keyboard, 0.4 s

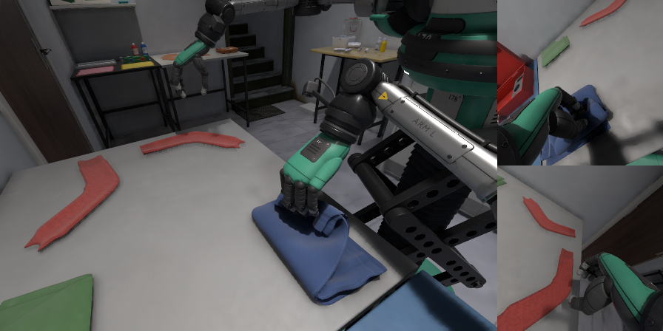R -173 188 668, 0 100 0, -98 0 -19, 44, tips 15 17 124, 21 76 125, 4 77 125, -12 77 122, -28 78 109. L 87 300 313, 9 99 5, 88 -10 47, 3, tips 16 -40 123, 20 -58 126, 4 -57 124, -13 -52 122, -28 -53 109. Base. Camera 487, -3 57 82, 100 5 0

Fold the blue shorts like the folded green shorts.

L> f1 x3 thumb -2 13 7 index 0 -9 4 middle 0 -6 2 ring 0 -6 1 little -1 -5 0
